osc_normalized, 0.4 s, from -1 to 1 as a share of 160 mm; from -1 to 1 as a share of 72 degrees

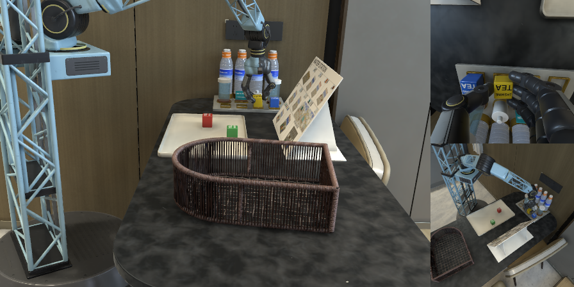R 830 -87 68, 12 6 -99, -83 56 -7, 33, tips 0 -27 176, 30 21 177, 0 29 179, -30 21 177. Base. Camera -353 -1631 523, 50 80 -33, 85 -53 2

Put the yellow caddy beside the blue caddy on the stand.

[0.021, 0.009, -0.016, -0.012, 0.049, 0.000, 0.76, 0.000, -0.023, 0.005, 0.000, 0.011, 0.004, 0.000, 0.009, -0.001, 0.000, 0.006, -0.001, 0.000, 0.000, 0.000]
